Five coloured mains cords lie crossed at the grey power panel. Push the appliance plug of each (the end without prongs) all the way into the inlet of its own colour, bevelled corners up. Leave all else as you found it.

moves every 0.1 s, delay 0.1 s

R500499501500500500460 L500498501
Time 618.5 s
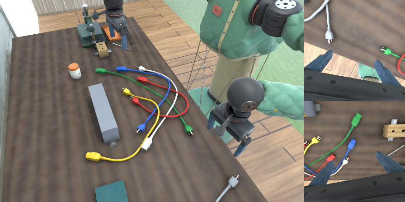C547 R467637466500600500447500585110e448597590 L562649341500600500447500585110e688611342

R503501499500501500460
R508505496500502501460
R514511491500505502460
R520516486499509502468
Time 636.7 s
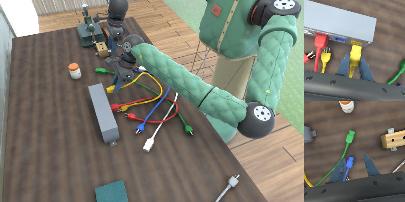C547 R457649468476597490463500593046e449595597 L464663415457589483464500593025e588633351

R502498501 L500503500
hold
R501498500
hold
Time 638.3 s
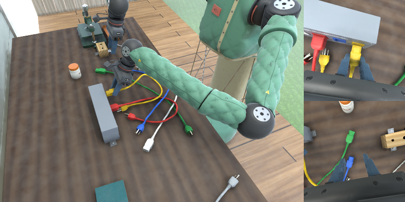C547 R457649468476597490463500593046e449595597 L463667414457589484464500593025e589634351

L496499498
L496499498
L495499498500500500500
L497499498
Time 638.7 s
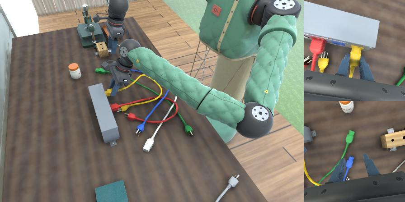C547 R457649468476597490463500593046e449595597 L461667413458589484464500593025e588634352

hold
R501499500
hold
L499499499
L497499498
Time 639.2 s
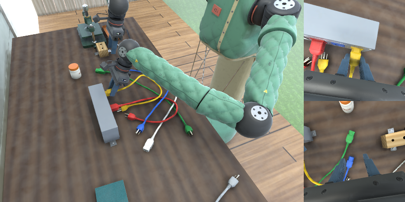C547 R457649468476597490463500593046e449595597 L460667413458589484464500593025e587634352

L494499497
L493499496500500502500
L492499496
L490499495
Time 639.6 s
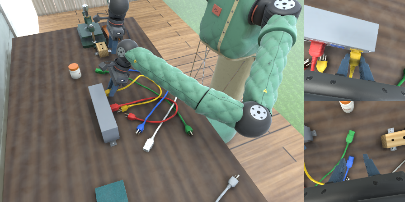C547 R457649468476597490463500593046e449595597 L459667412458590484464500593025e586634353

L488499494499500503500
hold
hold
hold
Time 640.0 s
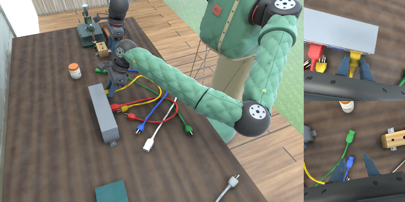C547 R457649468476597490463500593046e449595597 L458667412459590484464500593025e585634353

hold
L497499497499500502510
L501499499
L502499500500500502500
L502499500500500501500
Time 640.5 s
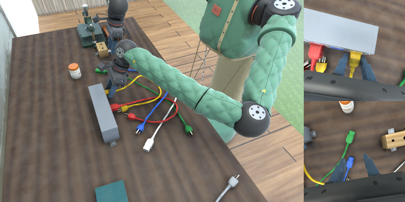C547 R456649468476597491463500593046e449595597 L458667412458589484464500593035e586634353

R503497501 L503496500
L503494501
L503489501
L503484500e497493500
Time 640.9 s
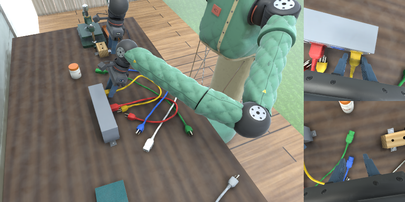C547 R457649468476597490463500593046e449595598 L458666412458589484464500593035e586634353

L506482495500498500500
L511483487501494500511
R502498500 L518486475501491499500
L524489464501489499500
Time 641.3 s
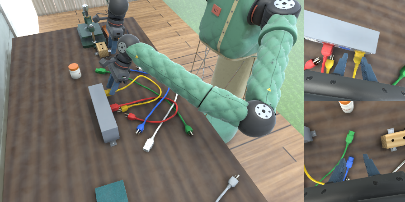C547 R457649468476597490463500593046e449595597 L461659408459589482459499591043e588630351

L527494458501487499500e527496488
L529497456501486499500
L530498456501487498500
L529499457501487498500
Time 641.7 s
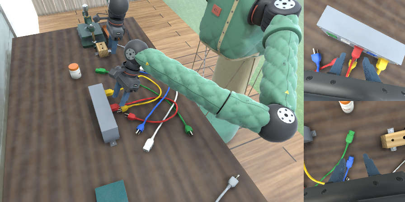C547 R457649468476597490463500593046e450595598 L473657389464590476442499581046e601628345

L529499456501487499500e528499492
L530499456501487499500e529496492
L529499458501487498500
L529501457501487498500
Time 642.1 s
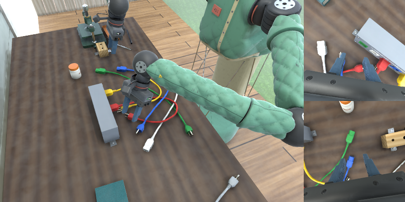C547 R457649468476597490463500593046e449595597 L485657369472592471427499568046e615627341

L526508461501487499500
L525514463501487499500
L519515473501490499500e513504499
L513513482500493499500
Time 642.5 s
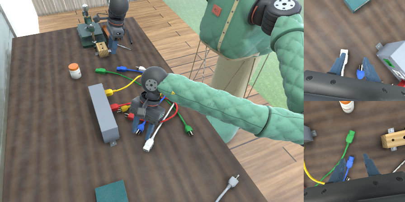C547 R457649468476597491463500593046e449595597 L496662352479593469415499553046e627628338

L506506493
L503501498
hold
hold
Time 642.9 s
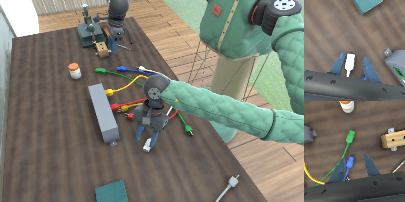C547 R457649468476597491463500593046e449595597 L498665348481593468413500549046e631628338

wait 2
L499498502
L499498503
hold
L500498502500499500500
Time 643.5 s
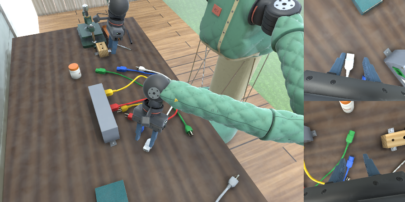C547 R457649468476597491463500593046e449595597 L498665349481593468413500549046e631628338

hold
L500498501500500500500
L502500498500499500492
L504504494500496500500
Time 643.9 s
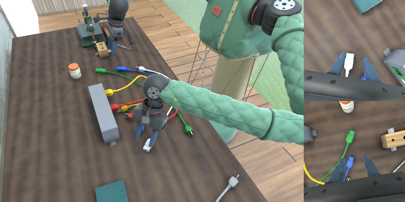C547 R457649468476597491463500593046e449595597 L498665349481593468413499549046e630628338

L504510493501495499500
L503516495501497499500
L502518497500498500500
L502515499
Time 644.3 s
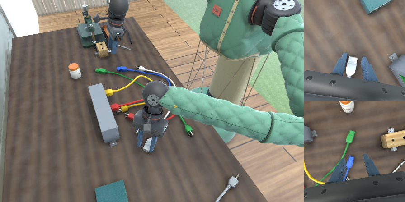C547 R457649468476597491463500593046e449595597 L499670346484593468410500544038e631630338

L501508501
L500502502
L500499502
L500498501500500500474
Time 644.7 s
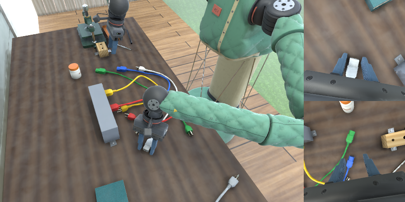C547 R457649468476597491463500593046e449595597 L499675346484593467410500543038e632632339

hold
hold
hold
hold
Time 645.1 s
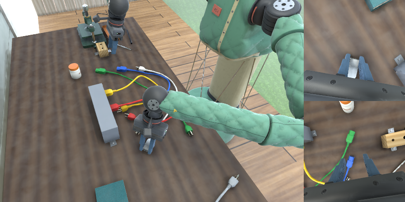C547 R457649468476597491463500593046e449595597 L499675346484593468410500543023e631632339

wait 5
L501499501
hold
hold
hold
L501492498501499501500
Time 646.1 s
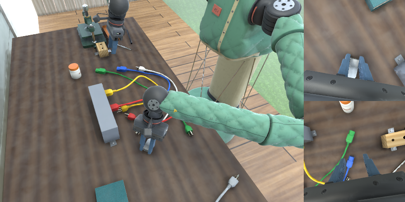C547 R457649468476597491463500593046e449595597 L499675346484593468410500543022e632632339

L502484496503499503500
L503475493506497505500e505493498
R501498500 L502473492509496507500
R503498494499501499500 L501476493511495509500
